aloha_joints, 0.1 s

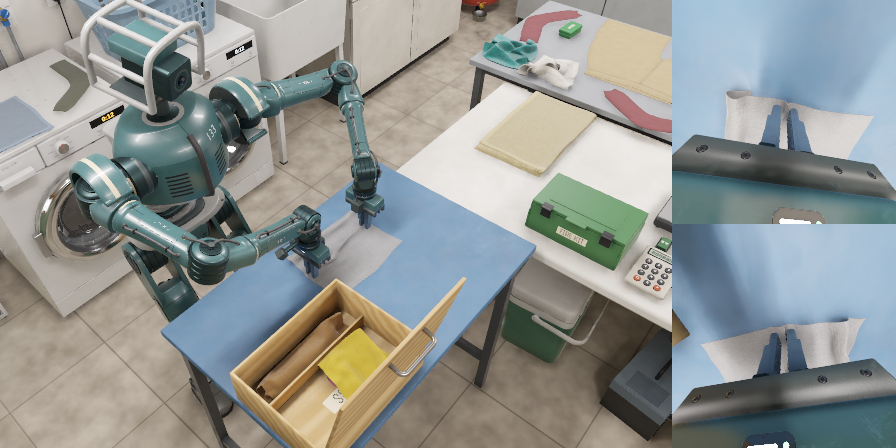R joints 78 -9 -106 79 80 -74 1, 362 128 814, 1 1 -100, -100 1 -1, 10. L joints 75 78 -103 114 74 -66 -50, 354 368 814, 1 0 -100, 100 0 1, 11. Torso joints 398. Base. Camera 1146 -585 2084, -48 50 -72, 75 66 -4
[1.305, 1.360, -1.795, 1.991, 1.298, -1.149, -0.871, 0.10, 1.363, -0.156, -1.844, 1.380, 1.401, -1.293, 0.026, 0.09, 0.398, 0.000, 0.000, 0.000]

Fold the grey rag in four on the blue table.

[1.301, 1.357, -1.797, 1.985, 1.295, -1.142, -0.873, 0.09, 1.356, -0.152, -1.848, 1.378, 1.400, -1.286, 0.022, 0.09, 0.397, 0.000, 0.000, 0.000]
